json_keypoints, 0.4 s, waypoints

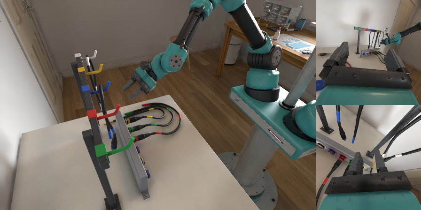R 778 -107 228, 88 27 -38, 45 -72 53, 32. L 348 405 339, 85 -46 28, -47 -88 0, 94. Camera 864 480 665, -25 -72 -65, -94 33 1
{"right": {"points": [671.8, -139.9, 273.7, 765.9, -88.2, 214.0, 789.4, -125.6, 241.4]}, "left": {"points": [246.1, 460.1, 306.1, 320.7, 355.2, 339.0, 374.6, 455.6, 339.3]}}

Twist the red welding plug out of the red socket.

{"right": {"points": [664.7, -110.4, 238.2, 754.7, -54.7, 175.9, 774.5, -102.1, 183.7]}, "left": {"points": [246.1, 460.1, 306.0, 320.7, 355.2, 338.9, 374.7, 455.6, 339.3]}}
